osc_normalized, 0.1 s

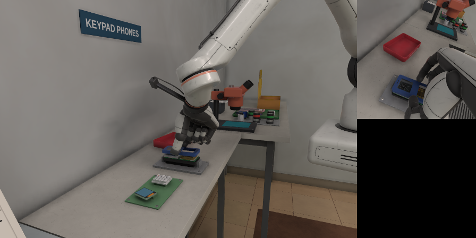R 511 332 810, 30 9 -95, 28 -96 0, 25, tips 24 34 156, 24 96 157, 10 64 89, -14 60 80, -31 59 72. Base. Camera 54 887 1070, 63 -75 -21, -77 -64 -2

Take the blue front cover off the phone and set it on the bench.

[0.004, 0.000, 0.016, 0.000, 0.000, 0.000, 0.86, 0.000, 0.000, 0.000, 0.000, 0.000, 0.000, 0.000, 0.000, 0.000, 0.000, 0.000, 0.000, 0.000, 0.000, 0.000, 0.000, 0.000, 0.000]
